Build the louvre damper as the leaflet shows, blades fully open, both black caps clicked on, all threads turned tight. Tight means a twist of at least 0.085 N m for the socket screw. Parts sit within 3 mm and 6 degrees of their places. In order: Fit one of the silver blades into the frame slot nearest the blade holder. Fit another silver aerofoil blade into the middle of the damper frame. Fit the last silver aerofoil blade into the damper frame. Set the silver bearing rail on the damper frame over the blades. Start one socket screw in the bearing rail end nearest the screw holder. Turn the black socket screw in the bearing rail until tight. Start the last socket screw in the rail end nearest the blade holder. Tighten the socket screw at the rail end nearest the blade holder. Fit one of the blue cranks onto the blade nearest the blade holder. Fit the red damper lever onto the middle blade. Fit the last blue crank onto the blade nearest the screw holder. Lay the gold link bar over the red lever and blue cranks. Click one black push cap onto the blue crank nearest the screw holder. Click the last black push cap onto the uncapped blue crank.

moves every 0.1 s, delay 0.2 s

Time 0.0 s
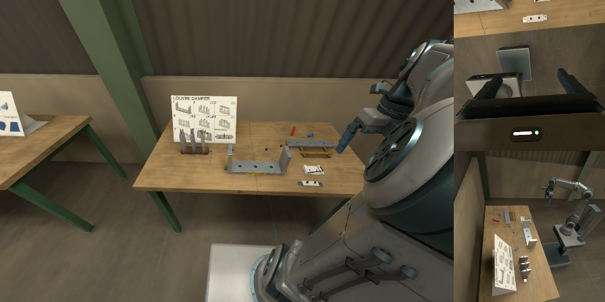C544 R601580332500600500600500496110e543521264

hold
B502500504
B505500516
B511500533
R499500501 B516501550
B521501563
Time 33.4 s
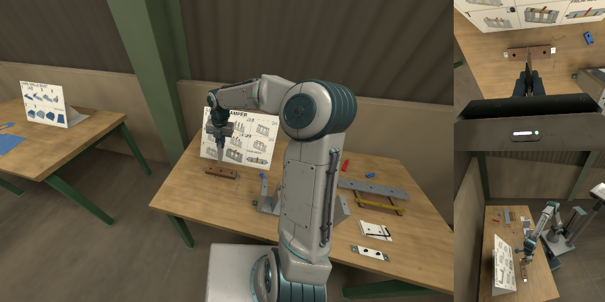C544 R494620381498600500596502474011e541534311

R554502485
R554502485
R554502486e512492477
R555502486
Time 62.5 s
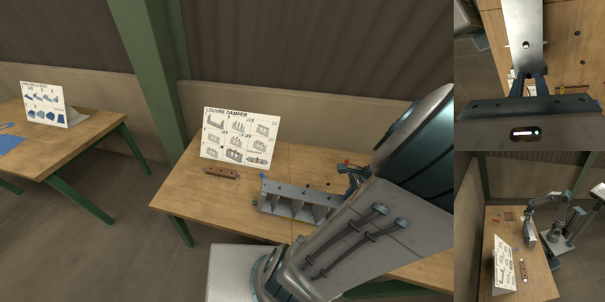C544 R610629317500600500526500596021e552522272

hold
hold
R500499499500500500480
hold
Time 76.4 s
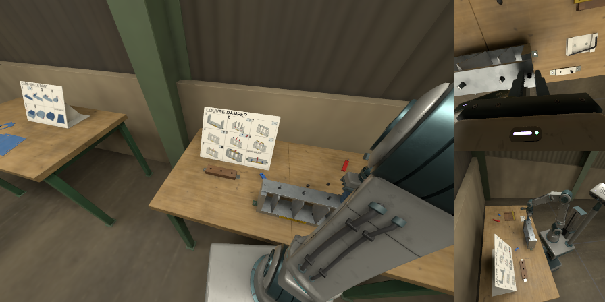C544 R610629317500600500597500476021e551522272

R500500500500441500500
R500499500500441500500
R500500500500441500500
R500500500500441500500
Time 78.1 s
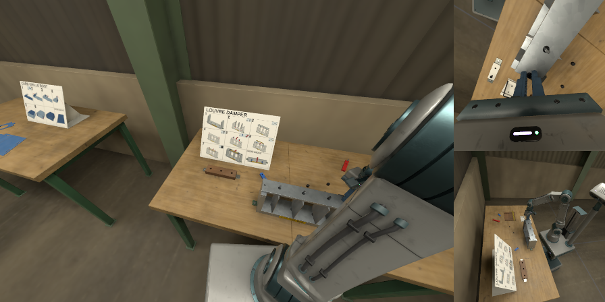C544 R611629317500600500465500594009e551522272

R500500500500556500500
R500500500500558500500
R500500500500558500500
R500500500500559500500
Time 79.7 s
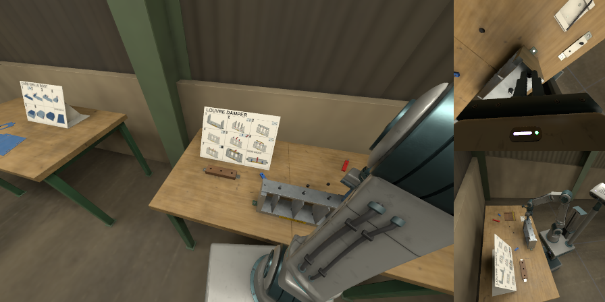C544 R611629317500600500559500419009e551522273

R500499500499558500500
R500499500500559500500
R500499500500559500500
R500499500500559500500
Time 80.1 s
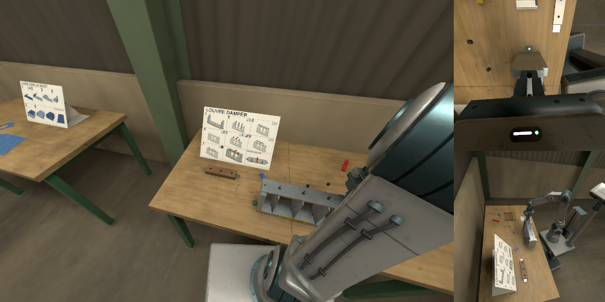C544 R610629317500600499472499404009e551522273

R500499500500559500500
R500499500500559500500
R500499500500558500500
R500499500500558500500
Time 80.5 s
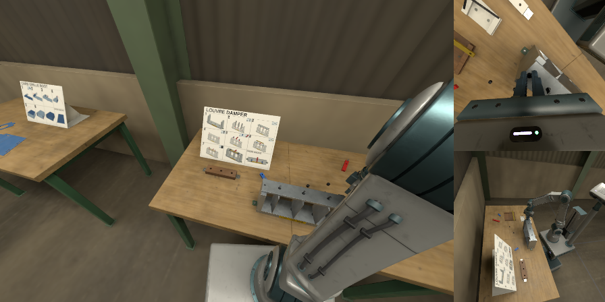C544 R610629317500600500415499447009e551522273

R500499500500559500500
R500499500499555500500
R500499500499536500500
R500499500500515500500
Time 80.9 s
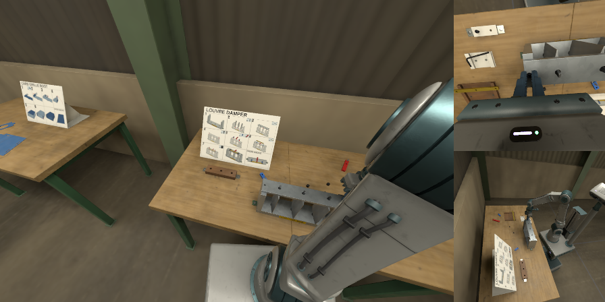C544 R611629317499600500403499526009e551522273

hold
hold
R500499500500500500511
hold
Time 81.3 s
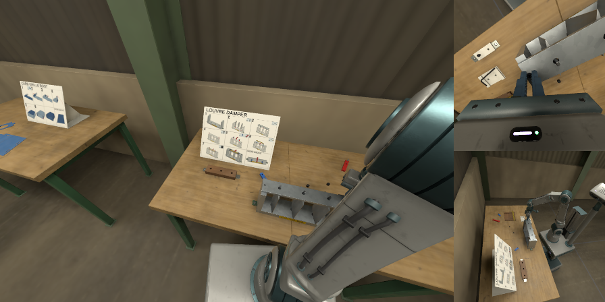C544 R611629317499600500423500564009e551522274

hold
hold
R500500500500496500500
R500500500500477500500
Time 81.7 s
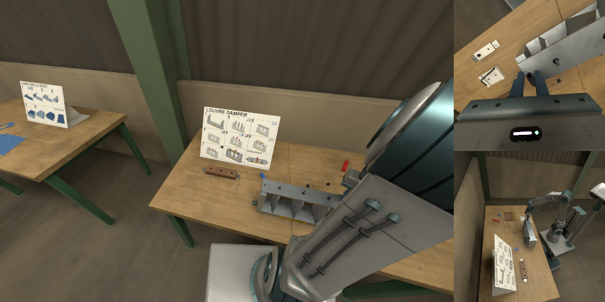C544 R611629317500600500423500564020e551522273

R500500500500456500500
R500500500500444500500
R500500500500441500500
R500500500500441500500
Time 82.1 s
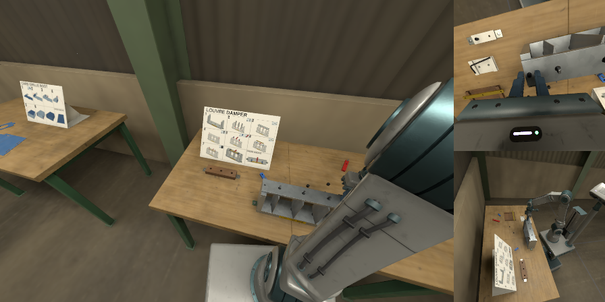C544 R611629317500600500404500528020e551522273

R500500500501441500500
R500500500501441500500
R500500500500442500500
R500500500500442500500
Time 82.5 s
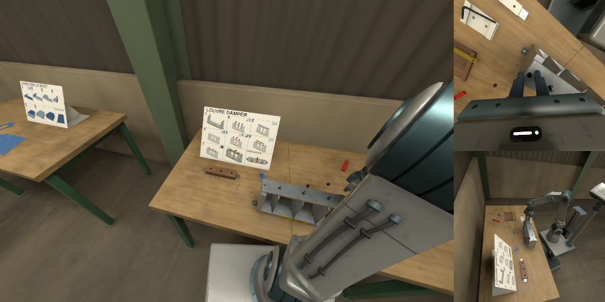C544 R611629317500600500414500449020e551522273

R500500500500441500500
R500500500500441500500
R500500500500441500500
R500500500500441500500
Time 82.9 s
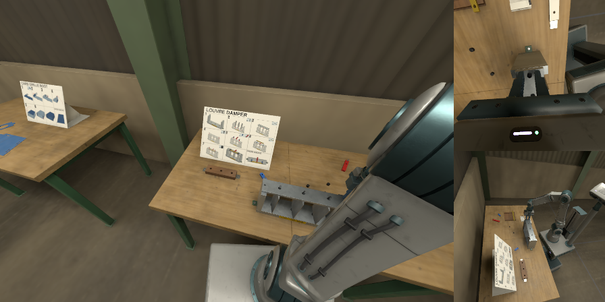C544 R611629317500600500479500402020e551522273

R500500500500441500500
R500500500500442500500
R500500500500442500500
R500500500500441500500
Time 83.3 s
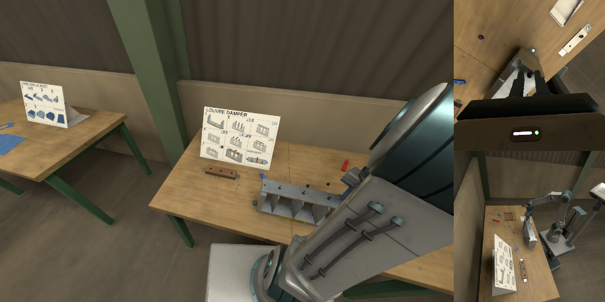C544 R611629317500600500549500413020e551522273

R500500500500441500500
R500500500500441500500
R500500500500441500500
R500500500500441500500
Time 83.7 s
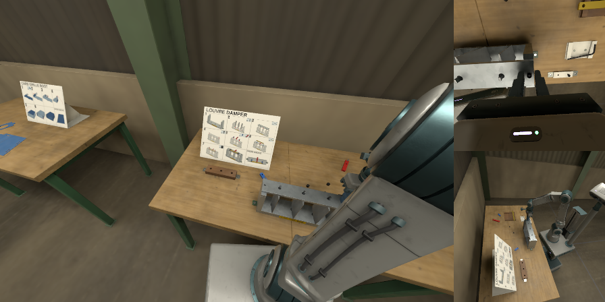C544 R611629317500600500599500486020e551522273

R500500500500442500500
R500500500500442500500
R500500500500441500500
R500500500500441500500
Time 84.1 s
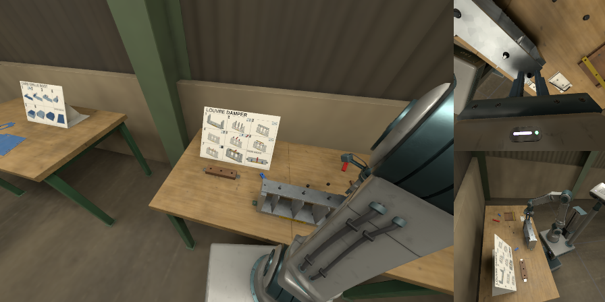C544 R611629317500600500578500563020e551522272

R500500500500441500500
R500499500500442500500
R500499500500445500500
R500500500500464500500
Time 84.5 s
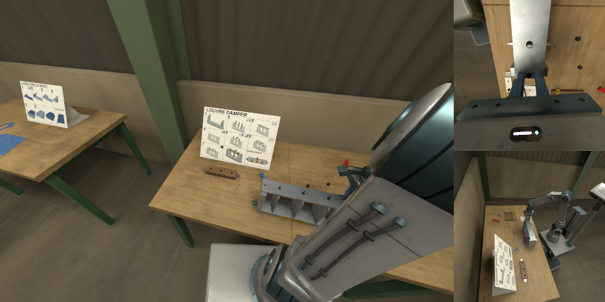C544 R611629317500600500506500600020e551522272

R500500500500485500500
hold
R500500500500500500480
hold
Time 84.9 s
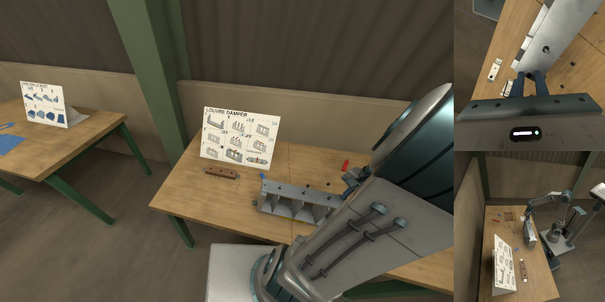C544 R610629317500600500464500593020e551522272

hold
hold
R500501500501504500500
R500501500500523500500
R500501500500544500500
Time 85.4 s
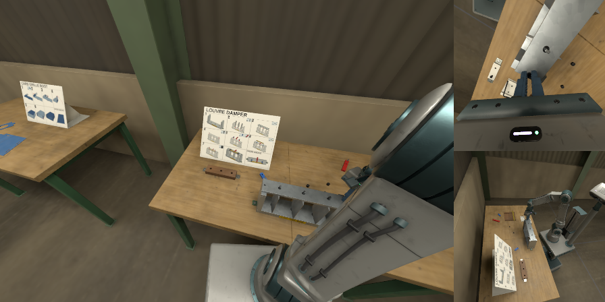C544 R611629317500600500464500593008e551522272

R500501500500556500500
R500501500500559500500
R500500500500559500500
R500500500500559500500
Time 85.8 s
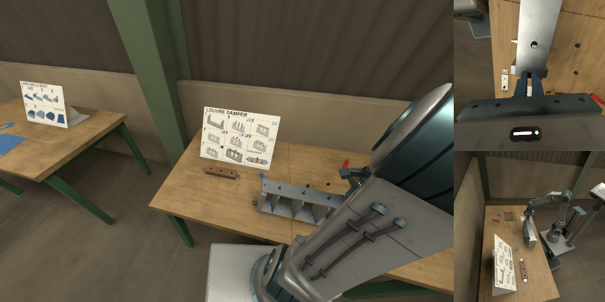C544 R611629317500600500514500599008e551522272

R500500500500559500500
R500500500500559500500
R500500500500559500500
R500500500500559500500
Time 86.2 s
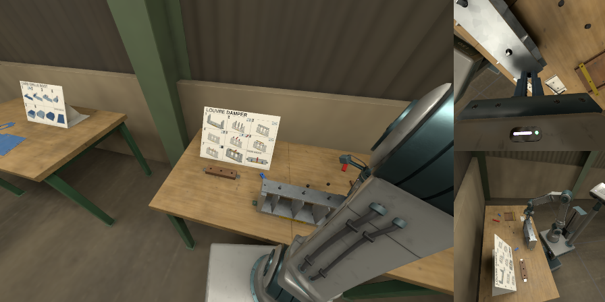C544 R611629317500600500582500557008e551522272

R500500500500559500500
R500500500500558500500
R500500500500558500500
R500500500500559500500
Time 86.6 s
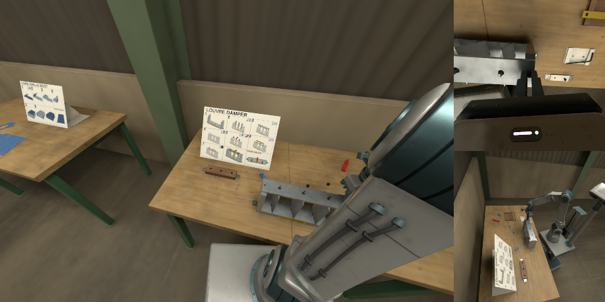C544 R611629317500600500598500478008e551522272

R500500500500559500500
R500500500500559500500
R500500500500559500500
R500500500500559500500
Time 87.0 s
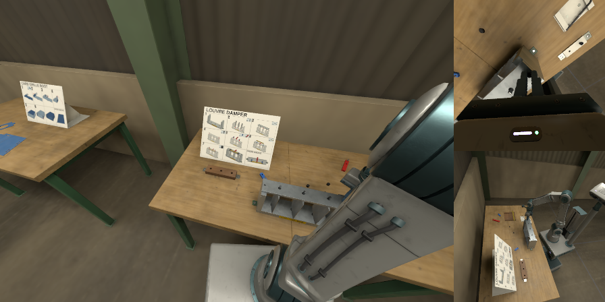C544 R611629317500600500551500414008e551522272

R500500500500558500500
R500500500500558500500
R500500500500559500500
R500500500500559500500
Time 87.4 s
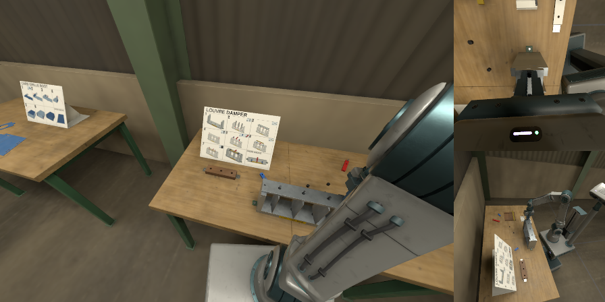C544 R611629317500600500471500404008e551522273

R500500500500559500500
R500500500500559500500
R500500500500559500500
R500500500500558500500
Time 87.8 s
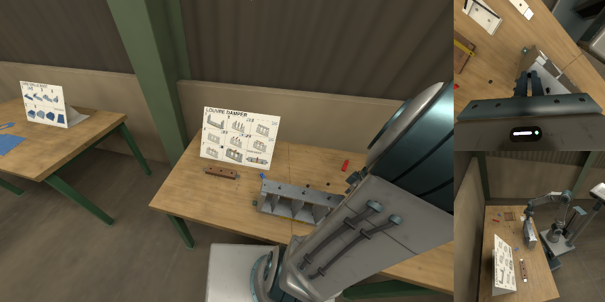C544 R611629317500600500410500456008e551522273

R500500500500558500500
R500500500500555500500
R500500500500536500500
R500500500500515500500
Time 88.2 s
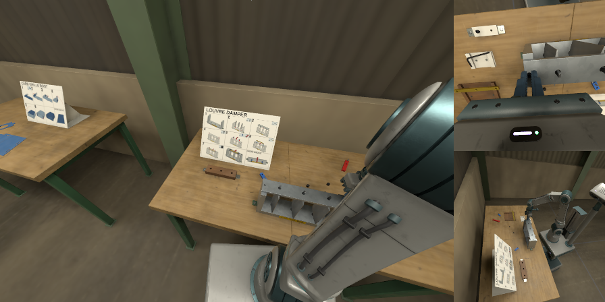C544 R611629317500600500406500535008e551522273

hold
hold
R500500500500500500512
hold
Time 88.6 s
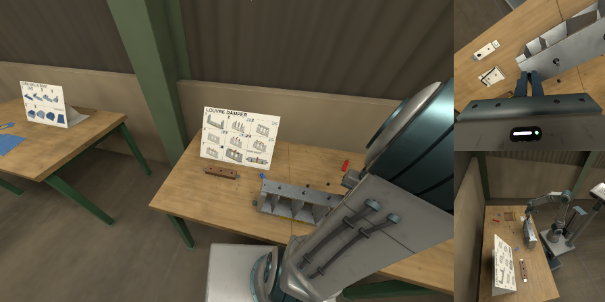C544 R611629317500600500423500563008e551522273

hold
hold
R500500500500496500500
R500500500500477500500
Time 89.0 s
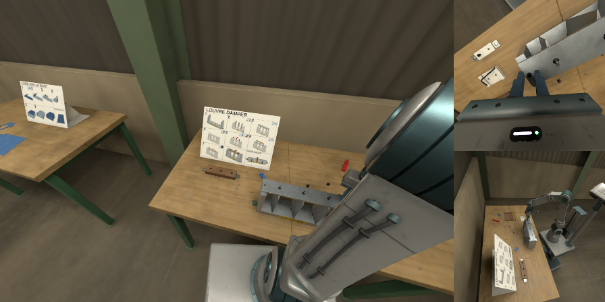C544 R611629317500600500423500564020e551522273

R500500500500455500500
R500500500500443500500
R500500500500441500500
R500499500500441500500
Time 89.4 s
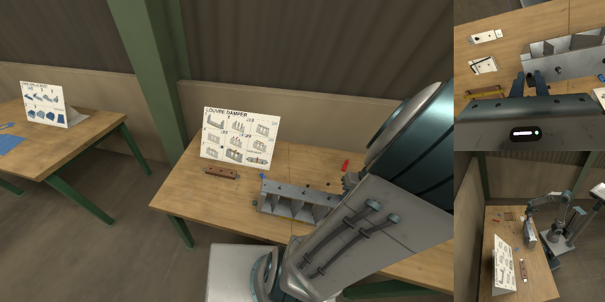C544 R611629317500600500404500527020e551522273

R500499500500440500500
R500500500500440500500
R500500500500440500500
R500500500500441501500
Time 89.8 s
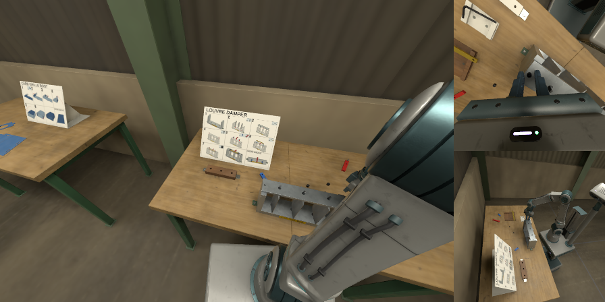C544 R611629317500600500415500447020e551522273

R500500500500441501500
R500500500500440500500
R500500500500440500500
R500500500500441500500
